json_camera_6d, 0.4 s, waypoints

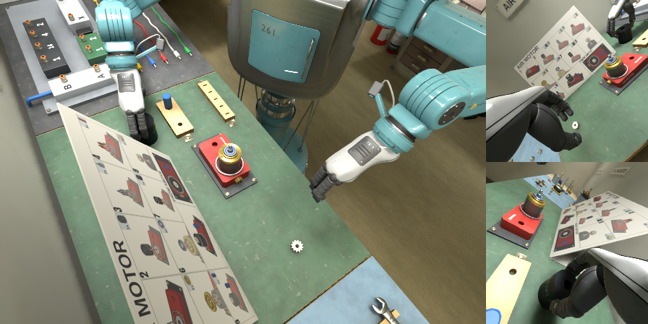R -249 -95 714, -8 54 84, 17 83 -52, 52, tips 15 14 124, 21 81 125, 4 81 125. L 166 46 555, -8 54 84, 85 -41 34, 34, tips 15 -22 125, 24 -71 126, 6 -72 125. Base. Camera 621, 8 -54 -84
{"right": {"position": [-0.249, -0.095, 0.714], "rotation": [0.983, -0.101, 0.155, 0.169, 0.835, -0.524], "gripper": 0.052, "thumb": [0.015, 0.014, 0.124], "index": [0.021, 0.081, 0.125], "middle": [0.004, 0.081, 0.125]}, "left": {"position": [0.166, 0.046, 0.555], "rotation": [-0.527, -0.734, 0.429, 0.846, -0.407, 0.344], "gripper": 0.034, "thumb": [0.015, -0.022, 0.125], "index": [0.024, -0.071, 0.126], "middle": [0.006, -0.072, 0.125]}, "base": [0.000, 0.000, 0.000]}

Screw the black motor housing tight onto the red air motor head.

{"right": {"position": [-0.243, -0.114, 0.683], "rotation": [0.969, -0.157, 0.189, 0.234, 0.827, -0.512], "gripper": 0.037, "thumb": [0.018, 0.047, 0.116], "index": [0.020, 0.058, 0.121], "middle": [0.005, 0.068, 0.123]}, "left": {"position": [0.166, 0.046, 0.555], "rotation": [-0.527, -0.734, 0.429, 0.846, -0.407, 0.344], "gripper": 0.034, "thumb": [0.015, -0.023, 0.125], "index": [0.024, -0.071, 0.126], "middle": [0.006, -0.072, 0.125]}, "base": [0.000, 0.000, 0.000]}
